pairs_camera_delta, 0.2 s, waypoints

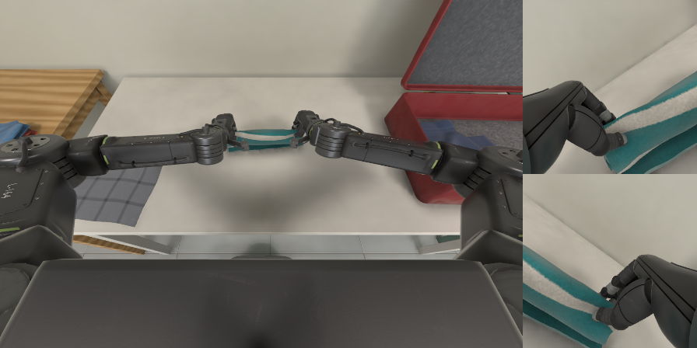R 114 -150 611, -20 14 97, -6 -99 13, 8, tips 13 18 105, 21 37 104, 2 40 107, -11 39 103, -23 40 92. L -89 -140 604, 15 12 98, 5 99 -13, 8, tips 14 -20 105, 16 -41 105, 5 -41 107, -11 -40 103, -24 -40 92. Base. Head 0 60. Camera 1284, 0 -50 -87

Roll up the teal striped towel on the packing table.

R: position x=+1 y=+20 z=-4 rotation rx=+7.7 ry=-0.4 rz=+0.3 grip=-8 thumb thumb_x=+1 thumb_y=+26 thumb_z=-7 index index_x=-4 index_y=-7 index_z=-3 middle middle_x=+2 middle_y=-7 middle_z=-4 ring ring_x=+0 ring_y=-1 ring_z=-1 little little_x=+0 little_y=+0 little_z=+0 | L: position x=+2 y=+21 z=-4 rotation rx=+7.5 ry=-0.2 rz=+0.1 grip=-8 thumb thumb_x=+1 thumb_y=-22 thumb_z=-7 index index_x=+1 index_y=+12 index_z=-5 middle middle_x=-1 middle_y=+8 middle_z=-5 ring ring_x=+1 ring_y=+1 ring_z=-1 little little_x=+0 little_y=+0 little_z=+0 | head pan=-0.1 tilt=+0.0
